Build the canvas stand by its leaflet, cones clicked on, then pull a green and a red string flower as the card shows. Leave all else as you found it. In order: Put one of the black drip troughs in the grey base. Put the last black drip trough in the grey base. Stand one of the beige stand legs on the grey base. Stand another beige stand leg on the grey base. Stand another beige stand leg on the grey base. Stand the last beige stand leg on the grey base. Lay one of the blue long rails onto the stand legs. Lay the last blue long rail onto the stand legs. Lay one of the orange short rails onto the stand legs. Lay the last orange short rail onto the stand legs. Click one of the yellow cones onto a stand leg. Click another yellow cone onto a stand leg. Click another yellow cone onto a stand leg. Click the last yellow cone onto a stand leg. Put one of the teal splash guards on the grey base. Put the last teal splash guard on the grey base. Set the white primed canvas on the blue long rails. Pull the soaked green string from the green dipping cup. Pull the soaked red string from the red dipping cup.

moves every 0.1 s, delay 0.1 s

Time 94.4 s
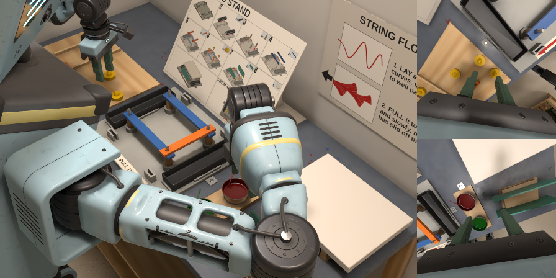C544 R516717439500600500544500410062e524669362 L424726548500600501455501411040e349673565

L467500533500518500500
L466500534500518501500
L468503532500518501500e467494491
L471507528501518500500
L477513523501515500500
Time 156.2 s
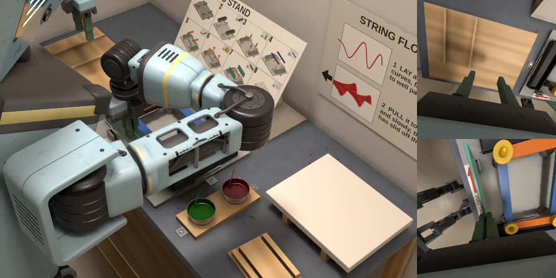C544 R451726484499600500579501562004e516672439 L411713575500600500560500420050e336670563

hold
hold
R500500500
R500500500
R500501500
R500503501498500503500
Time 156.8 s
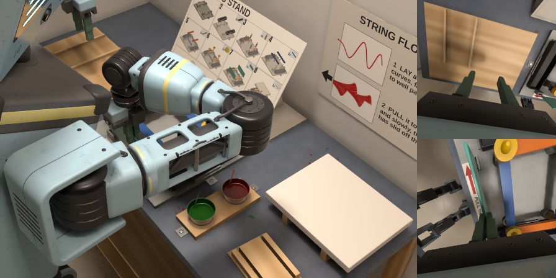C544 R451730484499600500579501562004e515675439 L411713575500600500560500420050e336670563

R500506501495501505500
R500507501496501504500
R500506501
R500503500
hold
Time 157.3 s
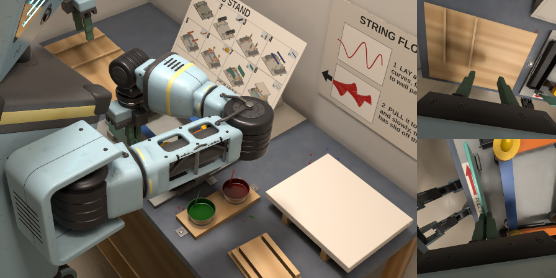C544 R451733484494600495579508561004e516677439 L411713575500600500560500420050e336670563

hold
R501502500
R502502501
R502502502
R502502502
R502502501
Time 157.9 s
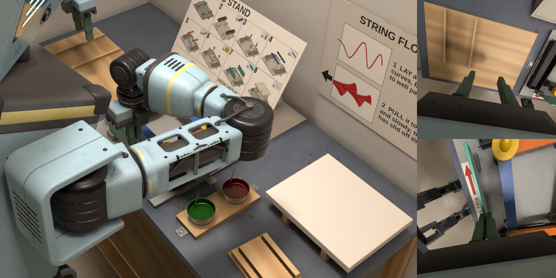C544 R452733485494600495579508561004e516678438 L411713575500600500560500420050e336670563

R502501501
R502502501501500499500
R501504501502500497500
R499507500503500495500
R498509499504500494500
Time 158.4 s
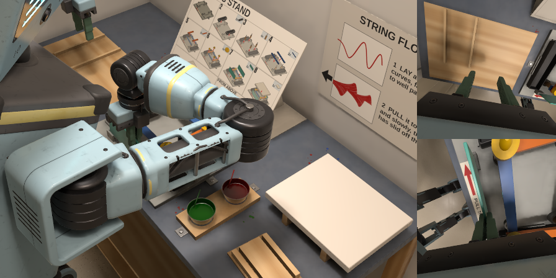C544 R452734484494600495579507561004e516678438 L411713575500600500560500420050e336670563

R499510499504500496500
R499508499502500498500
R500505499
hold
hold
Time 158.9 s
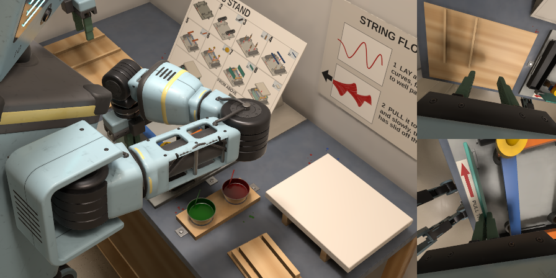C544 R451738484501600500579499561004e515679440 L411713575500600500560500420050e336670563

R500502500500500500513
hold
hold
hold
R500493500
R500481500
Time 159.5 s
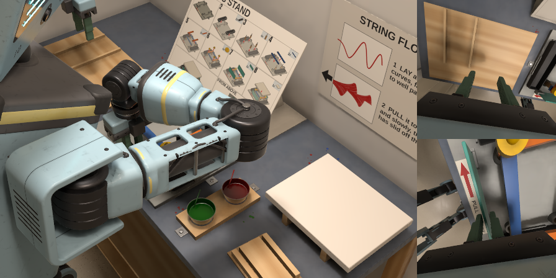C544 R451738484501600500579499561017e515679440 L411713575500600500560500420050e336670563

R505470499501500499525e504479498
R515464498502499497500e509473491
R529469498505499495500
R542483497508498492500
R551494496509498489500
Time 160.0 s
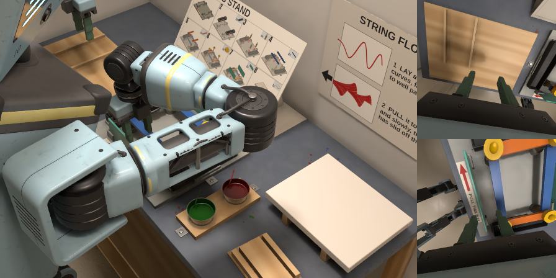C544 R458724484505600505579493561042e518669435 L411713575500600500560500420050e336670563

R553497495510498489500
R553497495510498489500
R553497496510498489500e513495457
R553497496510498489500e511496455
R552497496510498489500e509500454
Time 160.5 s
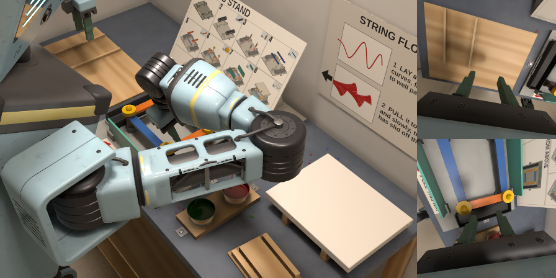C544 R490721481526593526571464560042e529666408 L411713575500600500560500420050e336670563

R553497495510498489500e505502455
R552497495509499489500
R553497495509499489500
R552497495510499489500
R552497495510499488500
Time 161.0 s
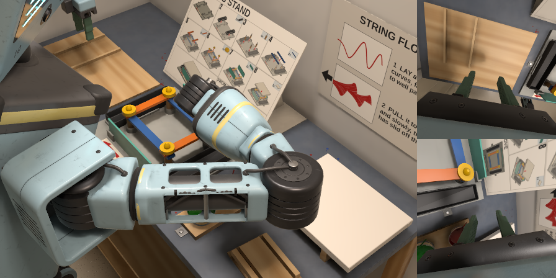C544 R516720479541582541561442555042e530667388 L411713575500600500560500420050e336670563

R552497495509499488500
R552498495509499489500
R552497495510499489500e493505474
R548499495510499489500e494504478
R542503495509499490500
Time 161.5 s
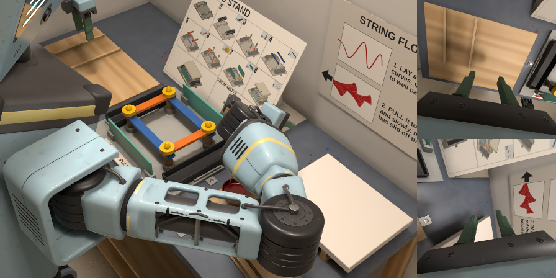C544 R545718477555562556545422543042e527671371 L411713575500600500560500420050e336669563

R531510496506499492500
R517512499
R506512500
R501506500
hold
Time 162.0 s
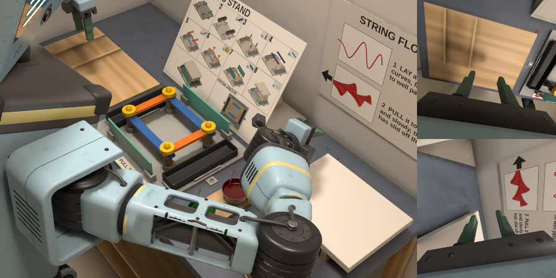C544 R559723475560551562535414536042e526675366 L411713575500600500560500420050e336670563

hold
B496499498
B485497493
B471494485
B457491478
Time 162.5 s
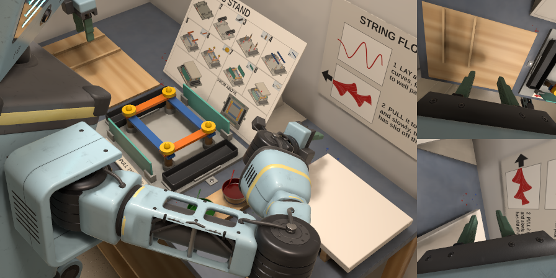C544 R557724470561551560536414536042e521675358 L412714572500600500559500419050e336670558

B448489473
B446489472
B448489473
B456491477
B468493483
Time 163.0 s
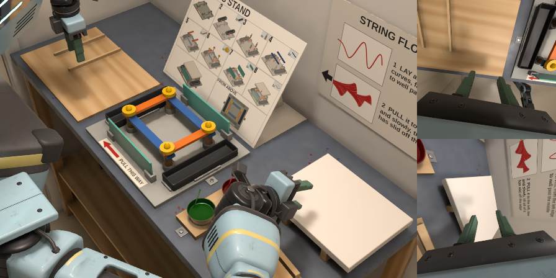C544 R545723432567550555539414532042e501675328 L409713547500600500551500414050e333670543

B483497491
hold
hold
R502502502500500500500
hold
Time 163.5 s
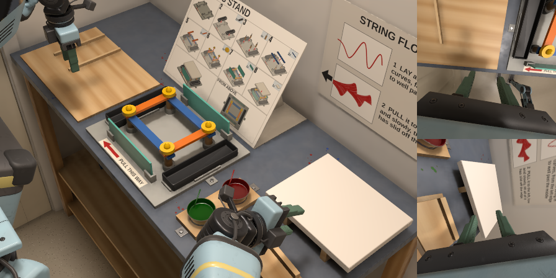C544 R541723420568551553540414531042e493675317 L409714540500600500549500413050e332670538

R499499498 L499499498
hold
hold
hold
hold
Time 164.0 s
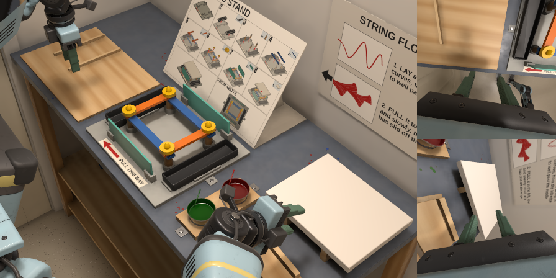C544 R541723420568550553540414531042e493675317 L409713539500600500549500413050e332670537

R503508503
R507517507
R510523510
R512525511
R511523511
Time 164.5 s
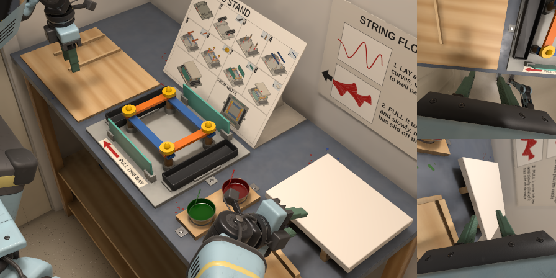C544 R543729423568550553540414531042e494678321 L408713539500600500549500413050e332670537

R511519510
R512514509
R512511509
R511508508
R509506506500500499500
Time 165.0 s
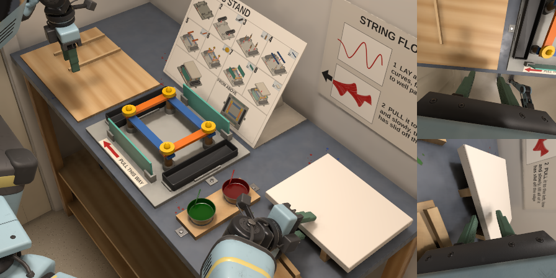C544 R550739428568550553540413531042e496683329 L408713539500600500549500413050e332670537

R505499504503500495500
R501491501506501491494
R499486499508500489500e496509493
R500484499510500487491e495509492
R500484500510500488500
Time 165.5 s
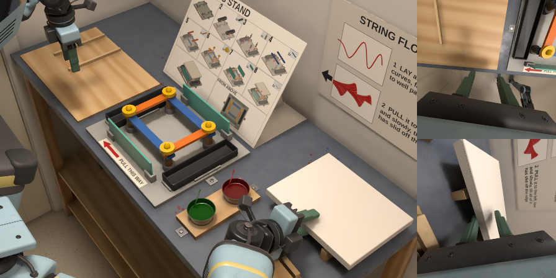C544 R552736430575535557527406522029e495688328 L408713539500600500549500413050e332670537

R499485501508500490500
R500490500504500493500
R500496500
hold
R500500500500500500486
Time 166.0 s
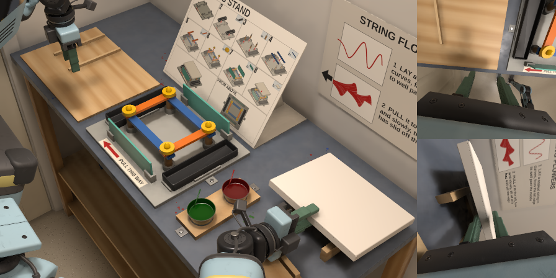C544 R552731430578520559515402512027e494691327 L408713539500600500549500413050e332670537

hold
R500501500
hold
hold
R500500500500500500493
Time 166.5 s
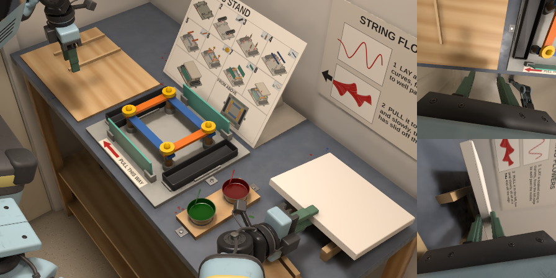C544 R552731430578519559515402512018e494691327 L408713539500600500549500413050e332670537

R500499500500500500504
R500492500503500496500
R499484499506500492500
R495478496507500490500
R492475494508500490500
R489480492505500493500
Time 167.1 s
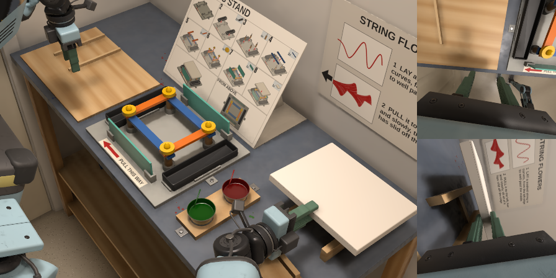C544 R551726429579508560506400505018e493692326 L409713539500600500549500413050e332670537

R488486491
R493492494
R498497498
hold
hold
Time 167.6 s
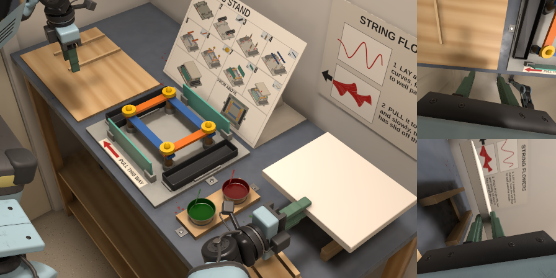C544 R547719426580501561500400501018e491691321 L408713539500600500549500413050e332670537

R488500505
R474500511e502503507
R461500518501499500500e503507512
R455499522e503511518
R453501524
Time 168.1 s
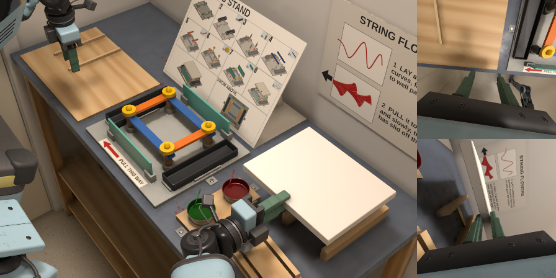C544 R531719433579501561501400501018e492694326 L408713539500600500549500413050e332670537

R453500525
R454501526501499499500
R454500528e500519535
R455500529e498519539
R455500530e495520541
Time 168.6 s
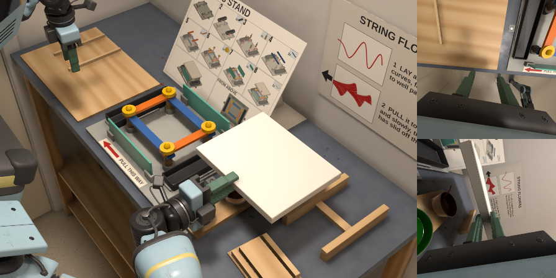C544 R508719446579500561500400500018e493703339 L409713539500600500549500413050e332670537

R456500530e492521543
R458500531e489519545
R459500533e485518546
R459500534e481516547
R460501535e479514546
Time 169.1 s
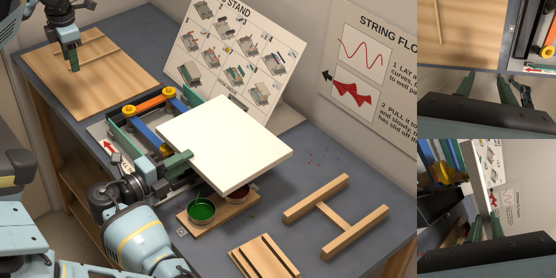C544 R485719463579500561500400500018e487714364 L409713539500600500549500413050e332670537

R461501536e476511546
R462500537e474509545
R463500538e471506543
R467500538500499500500e471503539
R469500536e471501536
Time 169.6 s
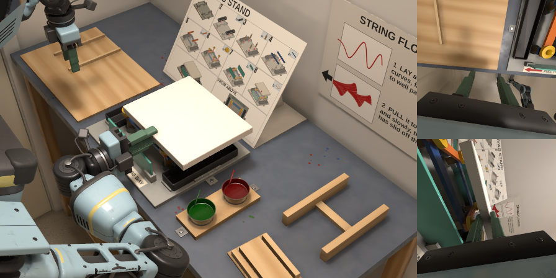C544 R464720483579500561500400500018e473720389 L408713539500600500549500413050e332670537

R477501527e477500527
R485499518
R493499509
hold
hold
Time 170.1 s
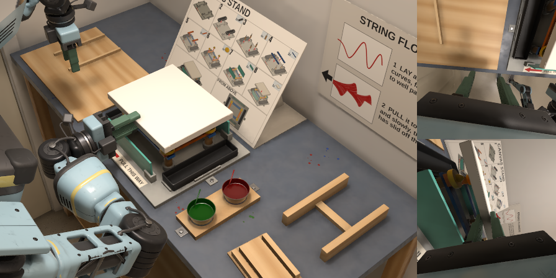C544 R454720494579500562500400500018e462720402 L408713539500600500549500413050e332670537

hold
R497503500
R495507500500501499500
R496508500499501500500
R499507500498501502500
R501506500497500504500
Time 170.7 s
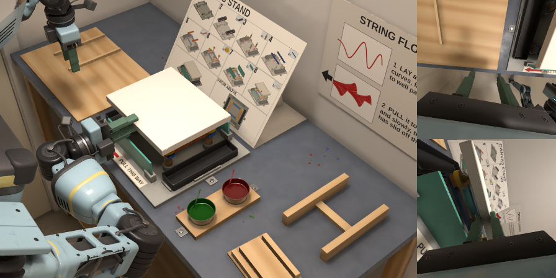C544 R453723494579501561501400502018e460721402 L408713539500600500549500413050e332670537

R501504500497500505510
R500502500497500504504
R500500500497500504505
R502499501494501508500
R503500502491501512510
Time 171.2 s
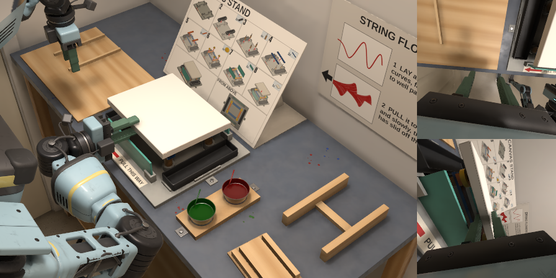C544 R453724494579511560509401507027e460721402 L408713539500600500549500413050e332670537

R503501502490500514500e501495504
R503502502489500514505
R504502503489500514500
R503503502490500514500
R499502499494500508500
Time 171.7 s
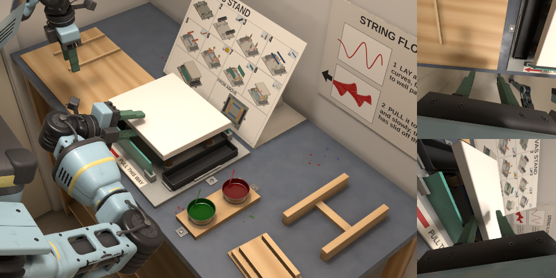C544 R455725496573542555533409526042e460719404 L408713539500600500549500413050e332670537

R495501497
R493500495500500500500
R492499494
R491495493
R489490492
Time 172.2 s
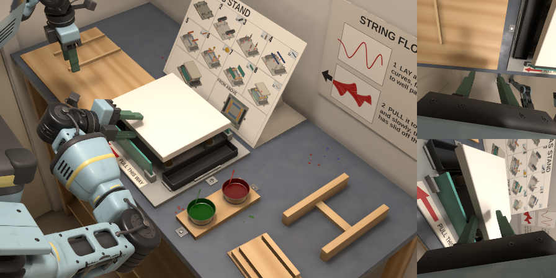C544 R453725494569550552539413531042e458720405 L408713539500600500549500413050e332670537

R490483493
R494477496
R497478498
R498483499
R499490499
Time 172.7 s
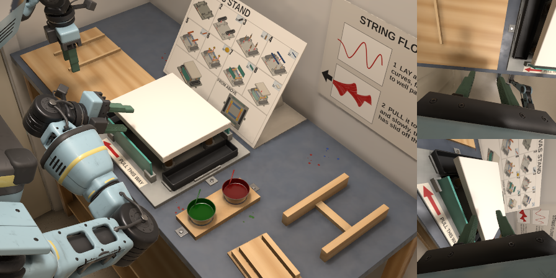C544 R449716491569550552539413531042e458718408 L408713539500600500549500413050e332670537

hold
hold
hold
B501498500
B505493500
R501500500 B510487500
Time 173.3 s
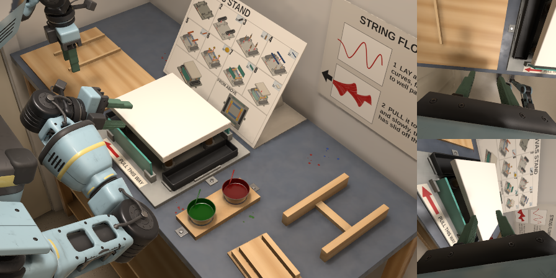C544 R449713490569550552539413531042e459717408 L409713539500600500549500413050e333670537

B515480500
B520474500
B523470500
B524467500
B524467500
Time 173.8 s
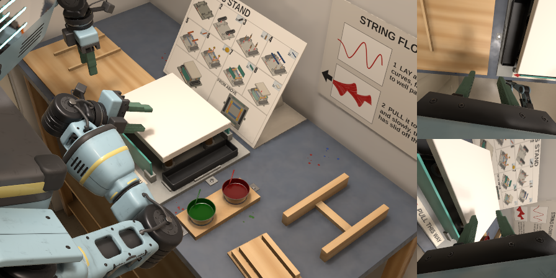C544 R465713486569550552539413531042e476717403 L425713534500600500549500413050e351670532

B523468500
B521471500
B518475500
B515480500
B510487500
